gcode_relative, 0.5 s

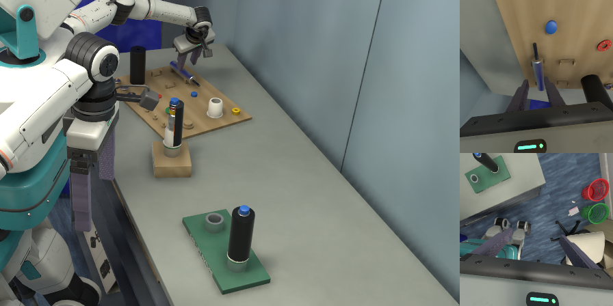R 300 -279 1152, 0 0 -100, 0 -100 0, 128. L 278 867 830, -20 50 -85, -73 -65 -21, 42. Base. Camera 557 -1138 1864, -4 83 -56, 99 12 10

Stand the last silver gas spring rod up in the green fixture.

T2 G91 G1 X-1.8 Y-2.5 Z-30.2
